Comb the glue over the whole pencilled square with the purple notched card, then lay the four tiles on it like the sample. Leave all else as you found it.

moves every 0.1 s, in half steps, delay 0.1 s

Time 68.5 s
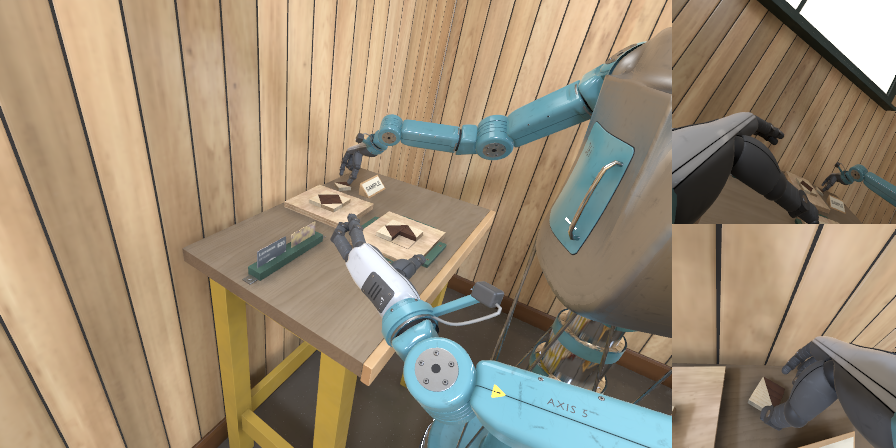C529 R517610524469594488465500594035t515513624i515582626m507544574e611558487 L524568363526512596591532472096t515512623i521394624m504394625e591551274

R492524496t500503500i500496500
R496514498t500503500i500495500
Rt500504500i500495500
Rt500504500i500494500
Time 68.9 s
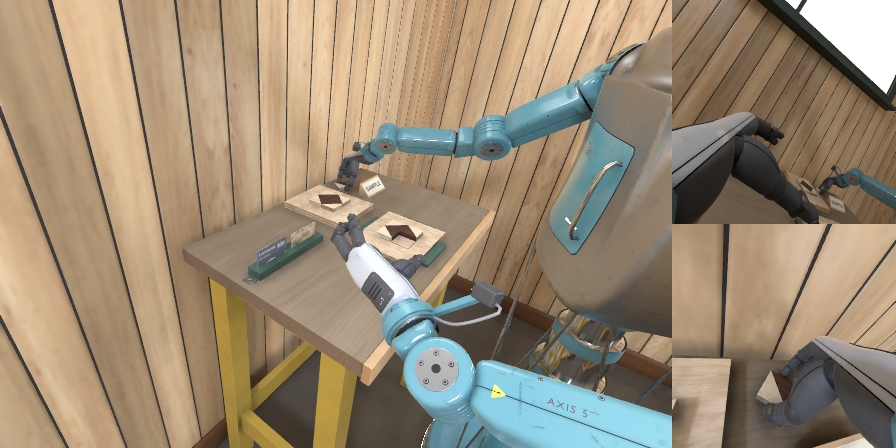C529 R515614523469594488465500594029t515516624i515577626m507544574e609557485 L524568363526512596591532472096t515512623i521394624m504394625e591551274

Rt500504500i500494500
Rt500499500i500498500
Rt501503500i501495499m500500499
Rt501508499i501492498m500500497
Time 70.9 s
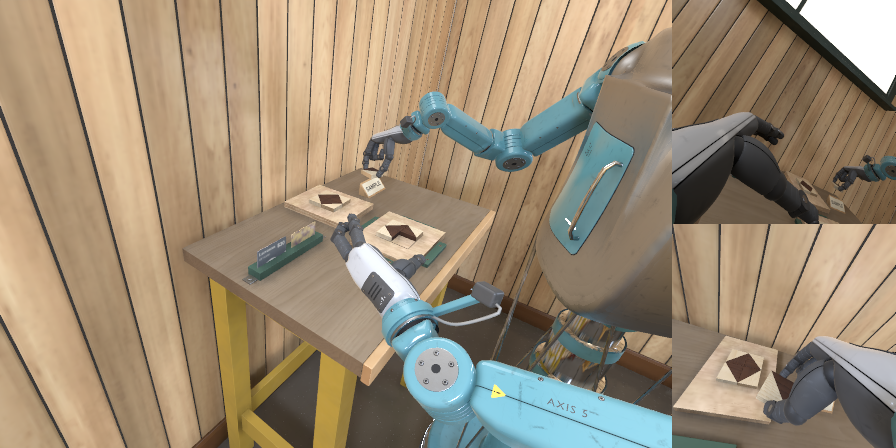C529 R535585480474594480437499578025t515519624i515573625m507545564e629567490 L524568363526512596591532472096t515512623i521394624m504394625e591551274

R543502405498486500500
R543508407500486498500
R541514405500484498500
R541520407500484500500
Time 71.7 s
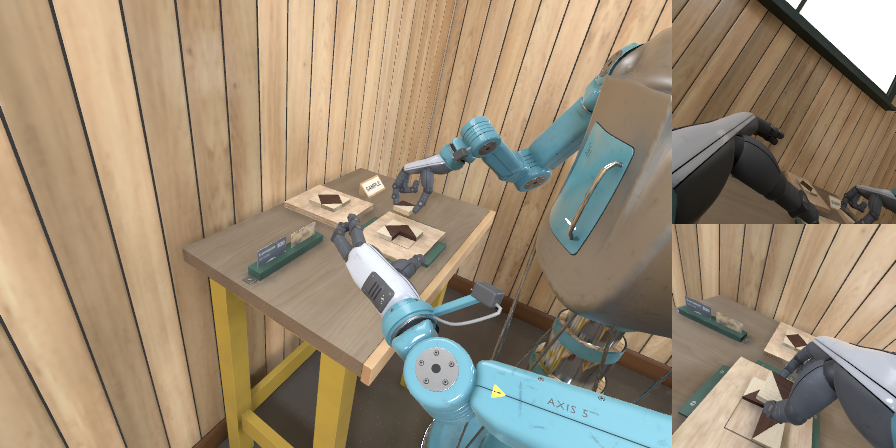C529 R553594442479594474422499562025t515519624i515573625m507545564e638576479 L524568363526512596591532472096t515512623i521394624m504394625e591551274

R522554449498488498500
R515546470498494500500
R507528484
R502512494
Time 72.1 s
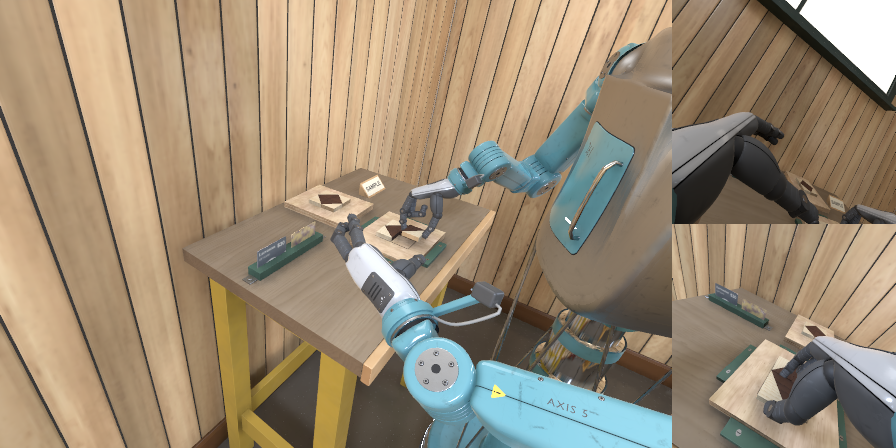C529 R556604434481594472418500558025t515519624i515573625m507545564e643578476 L524568363526512596591532472096t515512623i521394624m504394625e591551274

hold
hold
hold
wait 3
R498510498
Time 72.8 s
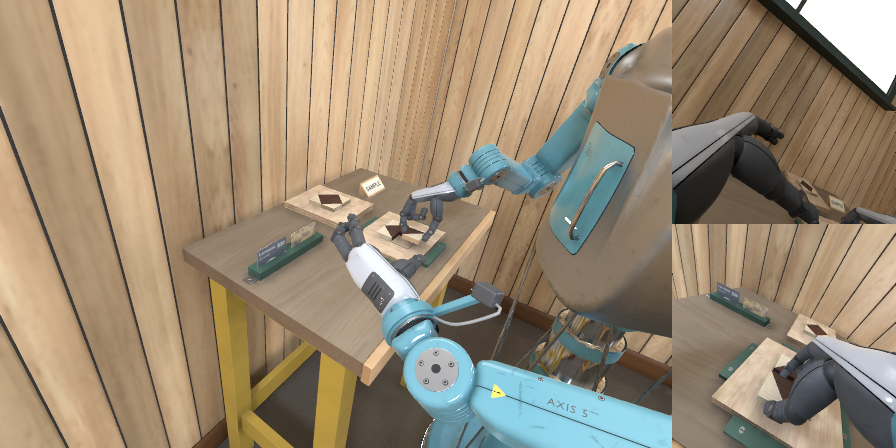C529 R556604434481594472418500558025t515519624i515573625m507545564e643578476 L524568363526512596591532472096t515512623i521394624m504394625e591551274

R496518498500502500500
R498518498
R500514502
R502512504
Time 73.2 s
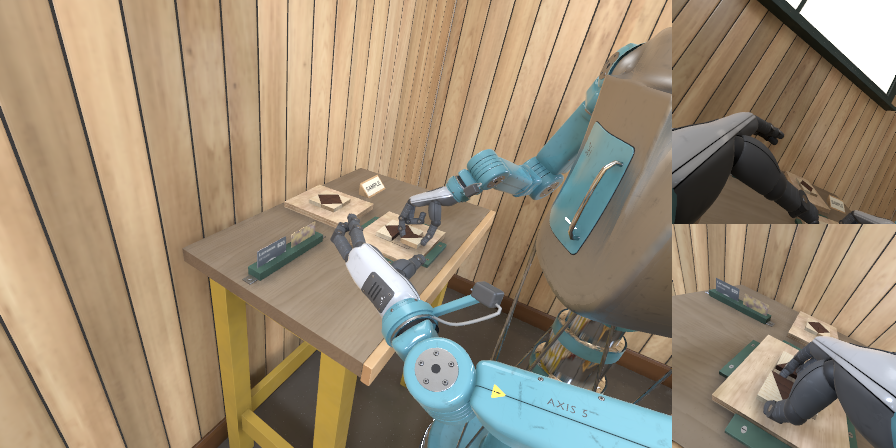C529 R556607434481594472419500559025t515519624i515573625m507545564e644579475 L524568363526512596591532472096t515512623i521394624m504394625e591551274

R504510506
R502508504
R500508502
R500506500
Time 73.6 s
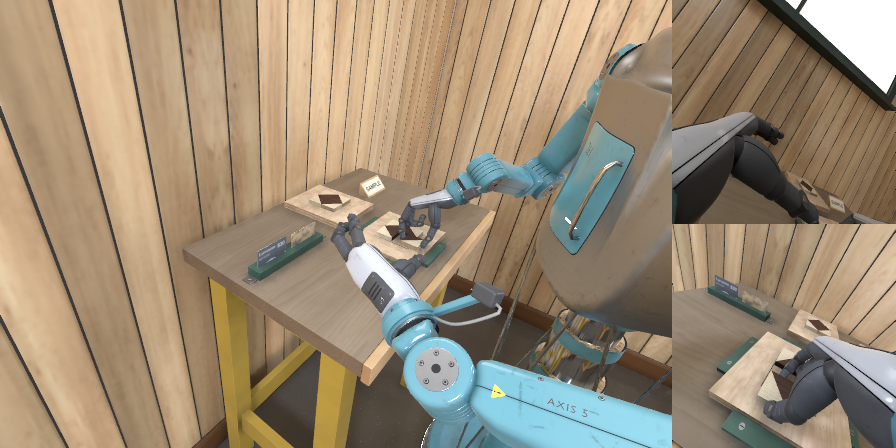C529 R556609435480594473419500559025t515519624i515573625m507545564e645579476 L524568363526512596591532472096t515512623i521394624m504394625e591551274

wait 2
Rt501505499i501495499
R500498498t500499500i500499500
Ri500501500
R500498498502500502500t500498500i500501500
R502498500508500510500t500498500i500502500
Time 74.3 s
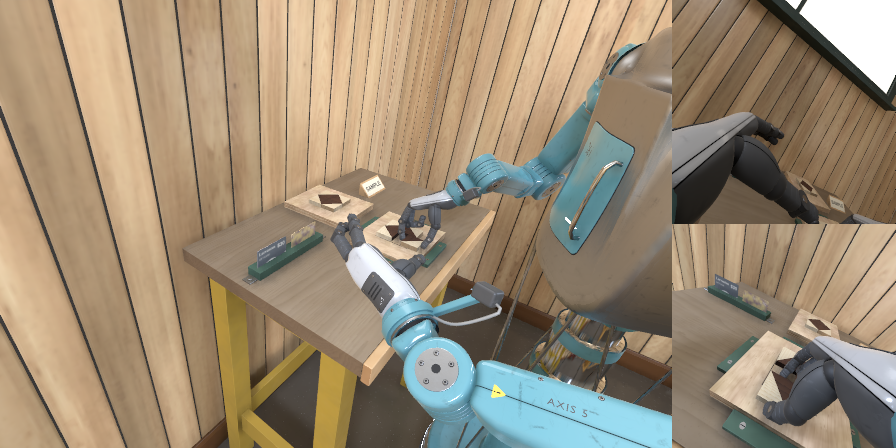C529 R556609434480594473419500559027t515517624i515574625m507545564e645579475 L524568363526512596591532472096t515512623i521394624m504394625e591551274

R504494498513500520500t500498500i500502500
R504492498517500523500e520502501
R500492498517500521500i500502500m500499504
R490496504510500514500m500499507
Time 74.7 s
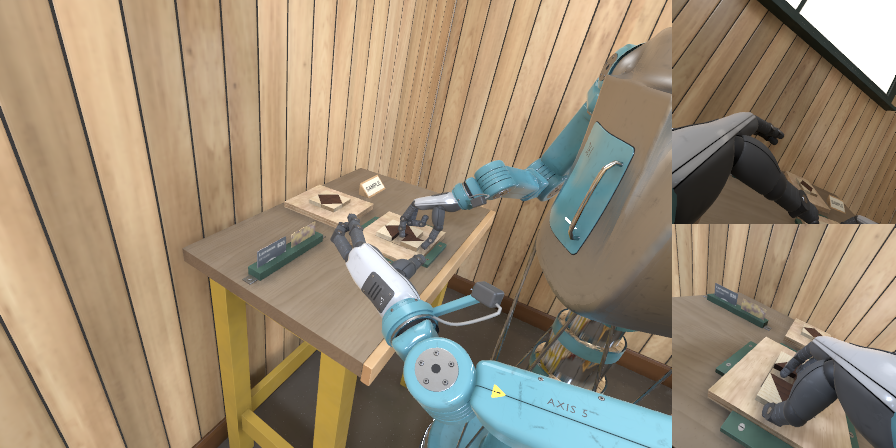C529 R557608434468593482420484558030t515515624i515576625m507545564e648580475 L525568363526512596591532472096t515512623i521394624m504394625e591551274

R482498513m500498507
R479500517500500502500t500501500m500500506
R480500515
R488500508
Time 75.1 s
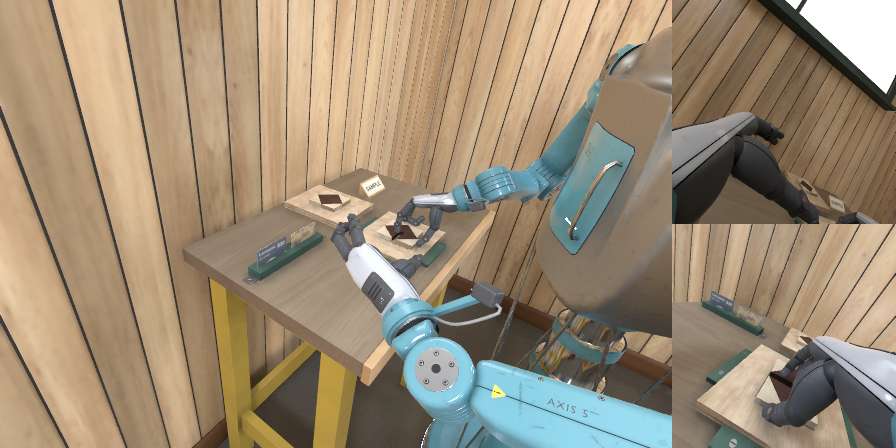C529 R553608437464592484421478557030t515516624i515577625m507543572e647579476 L524568363526512596591532472096t515512623i521394624m504394625e591551274

hold
hold
hold
R502484500t500494500i500506500m500500501
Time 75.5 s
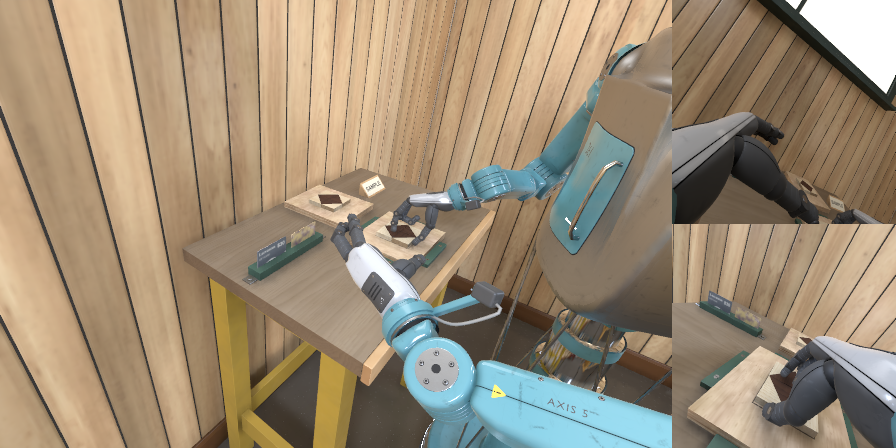C529 R552607438464592484421478557030t515516624i515577625m507544573e647579476 L524568363526512596591532472096t515512623i521394624m504394625e591551274

R504468502498502500500t500489500i500512500
R501458524492510502500t500489500
R498458552484518505500e509490524
R494460576482522507500e515484538
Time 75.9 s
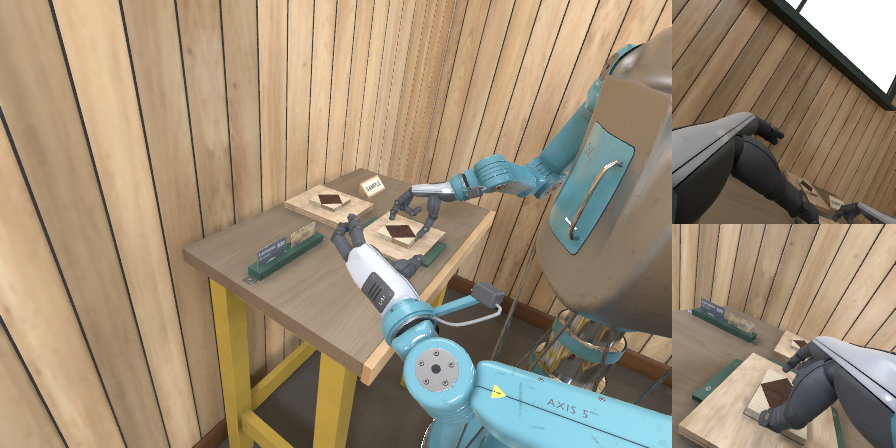C529 R552600443461590482425481564046t515505624i515588625m507544574e647578478 L524568363526512596591532472096t515512623i521394624m504394625e591551274

R493466590484520509500e519478545
R493470594486518508500e522476547
R493474596486516506500e521472545
R491476598488516506500e521470543
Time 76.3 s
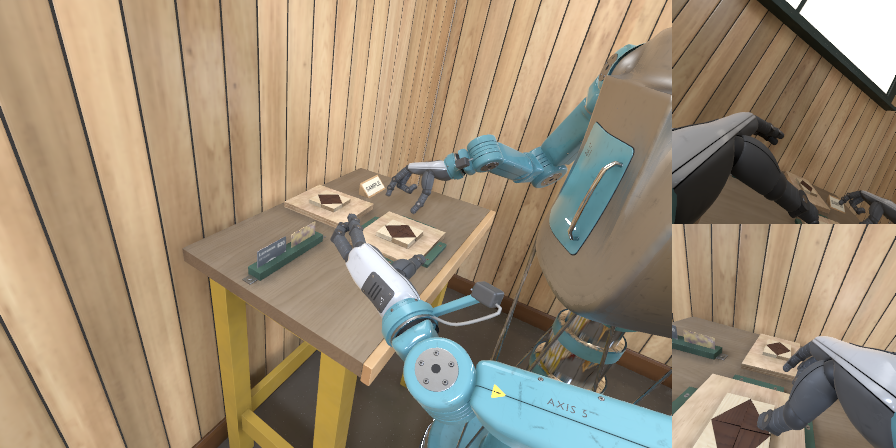C529 R550593462454586477436485575047t515504624i515589625m507544574e651573488 L524568363526512596591532472096t515512623i521394624m504394625e591551274

R491478598488516508500e521470541
R493480598488516508500e521472537
R493480598488518508500e519472531
R493482592488518510500e517476525
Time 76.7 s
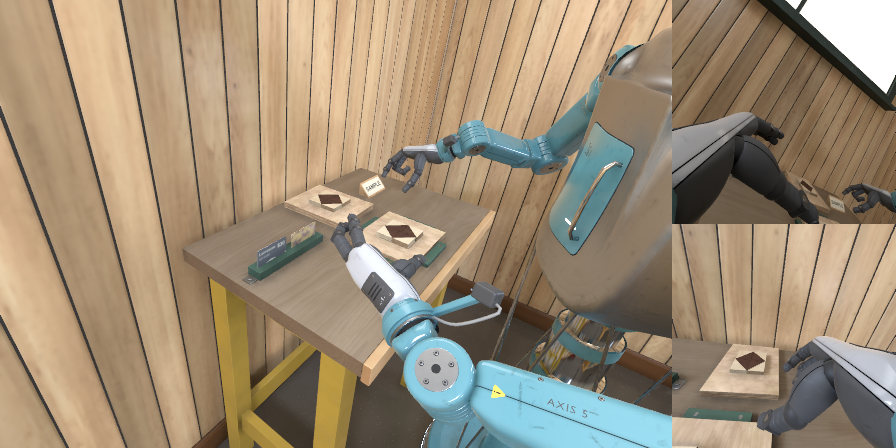C529 R548589480447581476444488582047t515504624i515589625m507544574e655568495 L524568363526512596591532472096t515512623i521394624m504394625e591551274

R495484582488518510500
R496488562492514508500
R495492542496510504500
R497496520
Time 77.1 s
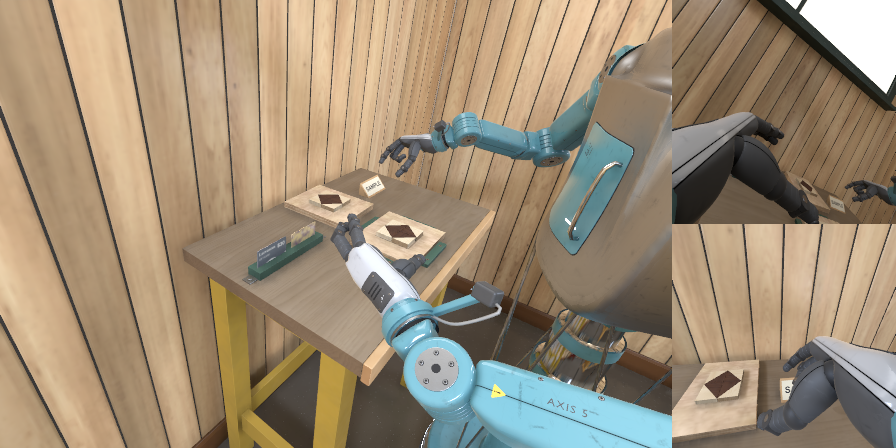C529 R547585496439576477455491589047t515504624i515589625m507544574e658564499 L524568363526512596591532472096t515512623i521394624m504394625e591551274

hold
R500500500
hold
hold
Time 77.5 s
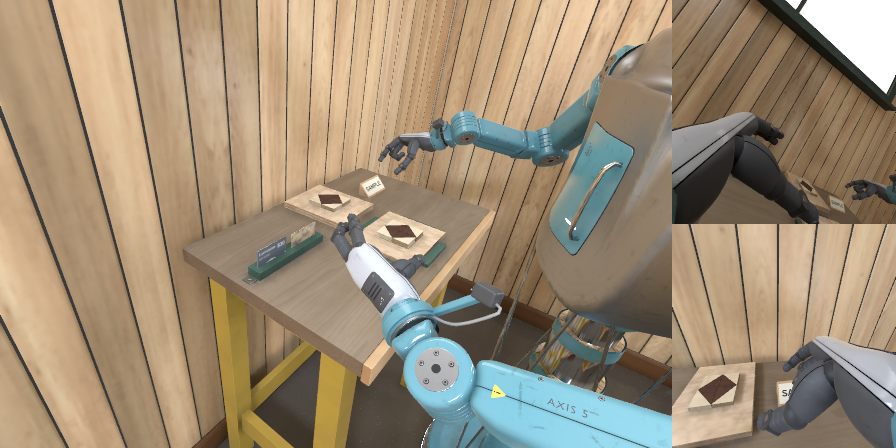C529 R546585497439576477456491589047t515504624i515589625m507544574e658564499 L524568363526512596591532472096t515512623i521394624m504394625e591551274

hold
hold
hold
hold
